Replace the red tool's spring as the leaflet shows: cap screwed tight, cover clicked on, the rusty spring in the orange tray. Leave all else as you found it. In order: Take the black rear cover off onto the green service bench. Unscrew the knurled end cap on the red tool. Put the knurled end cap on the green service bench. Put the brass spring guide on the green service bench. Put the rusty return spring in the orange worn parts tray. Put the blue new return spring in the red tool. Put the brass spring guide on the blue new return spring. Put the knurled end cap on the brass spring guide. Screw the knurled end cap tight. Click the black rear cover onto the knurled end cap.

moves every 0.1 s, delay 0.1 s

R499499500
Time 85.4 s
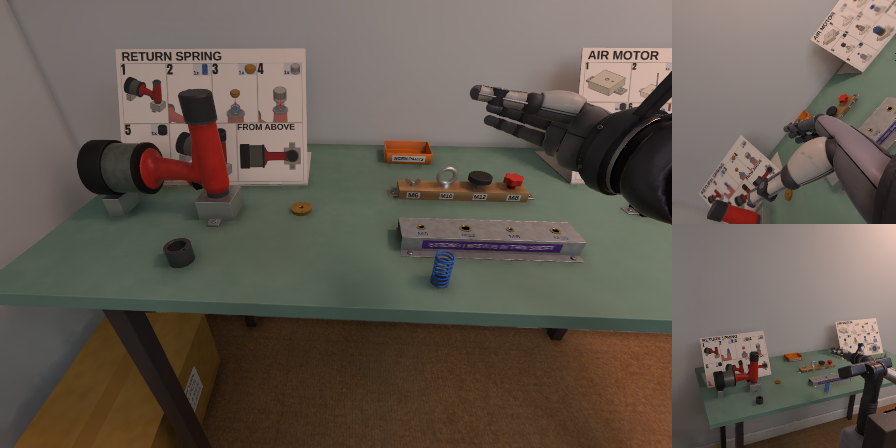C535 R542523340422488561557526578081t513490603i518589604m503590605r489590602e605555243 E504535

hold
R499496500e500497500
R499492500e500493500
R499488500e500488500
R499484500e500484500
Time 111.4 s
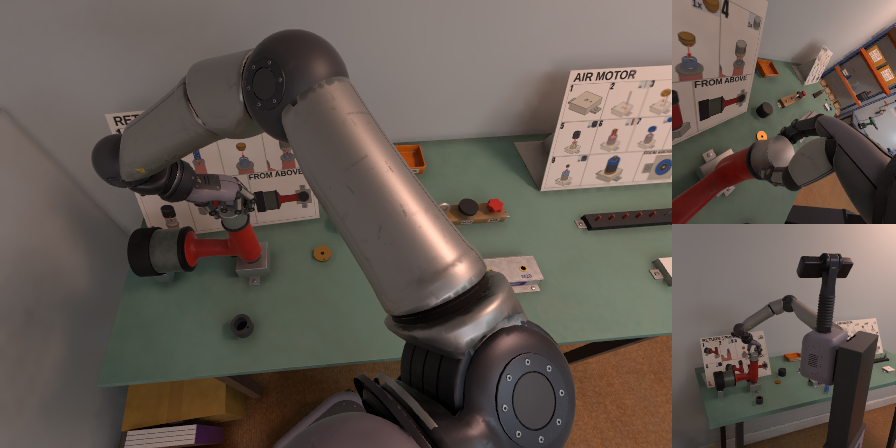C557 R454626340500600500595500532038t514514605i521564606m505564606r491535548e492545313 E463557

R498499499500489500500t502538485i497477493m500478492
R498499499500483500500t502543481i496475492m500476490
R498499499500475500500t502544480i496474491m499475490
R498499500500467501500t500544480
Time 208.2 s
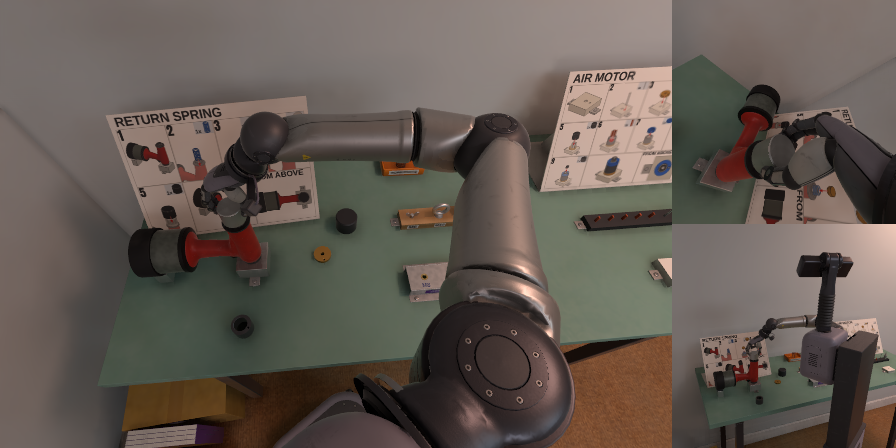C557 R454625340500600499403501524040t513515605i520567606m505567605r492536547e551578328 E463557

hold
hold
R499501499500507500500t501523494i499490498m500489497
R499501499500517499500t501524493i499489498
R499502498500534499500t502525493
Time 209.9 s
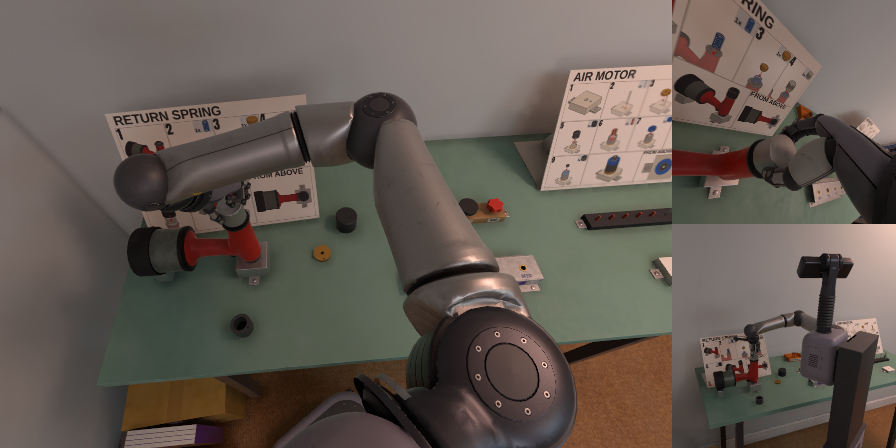C557 R453625340500600498560501580039t512515604i520567605m505567604r492536547e513569329 E463557

R499501501501556499500t503522495i499489499m500489498e463475481
R499501501501545499500t501507499i499496500m500496499e472484484
R499501501501534500500t500499500i499501500m500501500e481489488
R499501501501521500500t500498500i499502500m500502500
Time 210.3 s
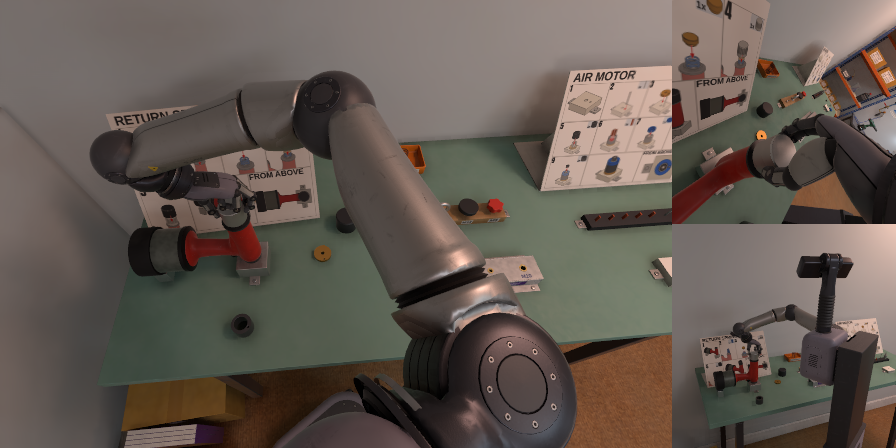C557 R453625341501600499596500528039t512515604i520567605m504567605r492536547e500560323 E463557

R499500500t500497500i500503500m500503500
Rt500496500i500504500m500504500
Rt501493500i500505500m501505500r500499503
Ri500502500m501503500r500498505
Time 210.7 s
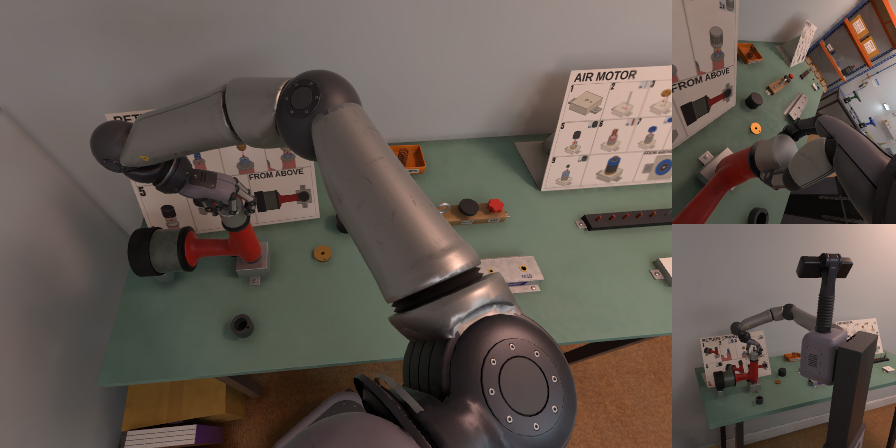C557 R453626341501600499599500510046t512512604i520570605m504571605r492536547e498559321 E463557

Rm501500500r500498506
R500499499500491500500m500498501r500499505e500492498
R500499499500475500500
R500499499500457500500e511478499
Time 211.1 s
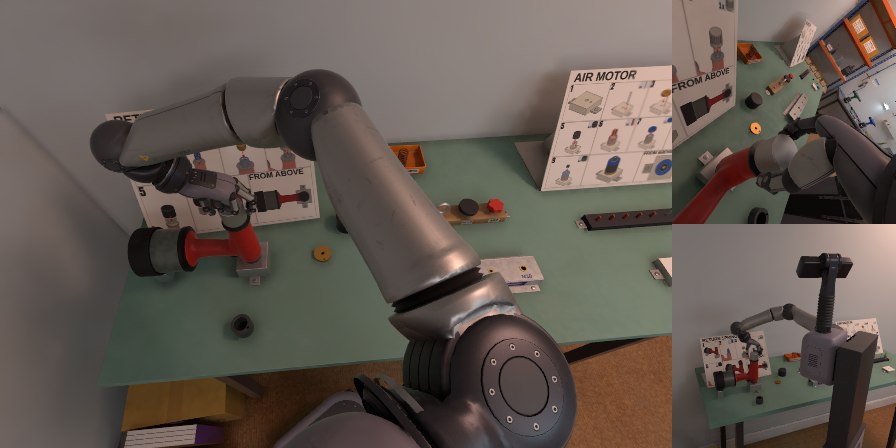C557 R453625341501600499599500512054t513507604i520573605m505573605r492534554e498558321 E463557

R501499498500442500500r500500501
R501499498499433501500
R501499498499429501500
R500499498499428501500
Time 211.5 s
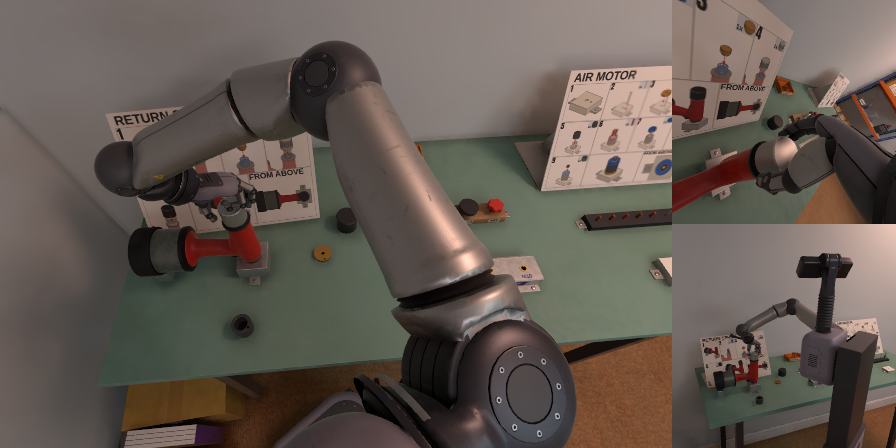C557 R453626341501600500577500564053t513506604i520572605m505572606r492534555e503551322 E463557

R500499498500427500500
R499499498500427500500
R500499497500427500500
R500499497500427501500
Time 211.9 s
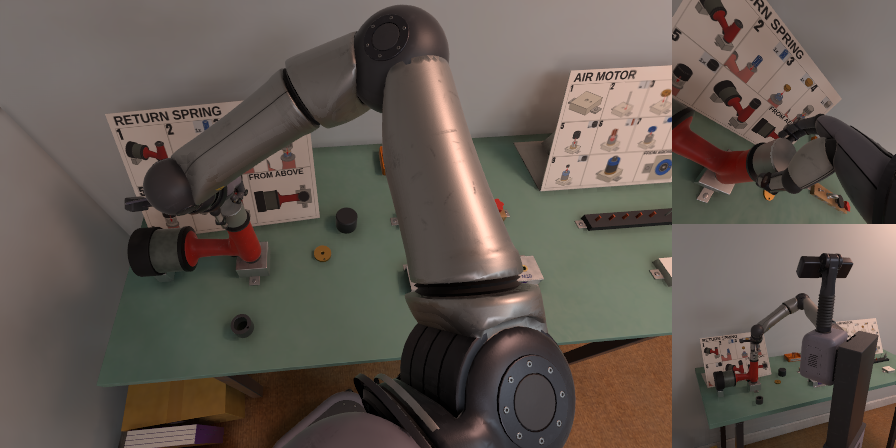C557 R453626341501600499505501600053t513506604i520572605m505572606r492534555e518545324 E463557

R500499498499427501500
R500499499500432501500t500506500i500495500m500495500
R500499499500440501500e532506500
R499498500500452502500i500495500m500495500
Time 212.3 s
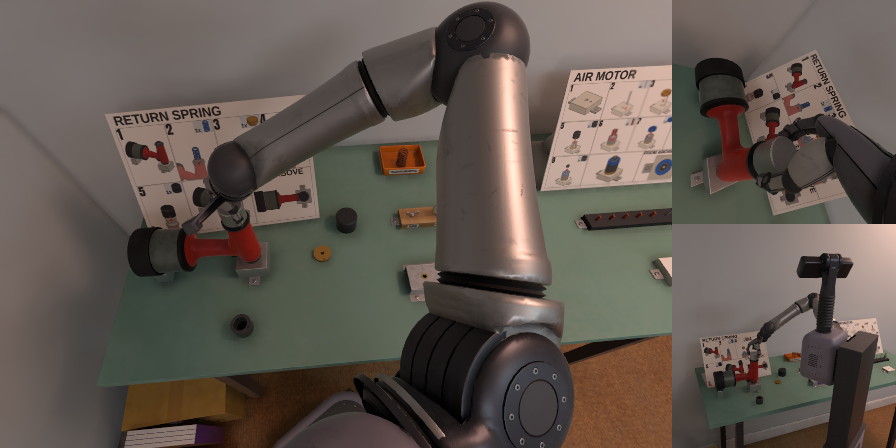C557 R453626340502600499430502572051t513507604i520571605m505571606r492534555e535546325 E463557

R499497500500470502500t500504500i500495500m500495500
R500496501500488502500t500506500i500497500m500497499
R500496500501505501500t501525495i499489499m500489497r500500498
R501498499500521500500t502541486i498482496m500482493e497497499
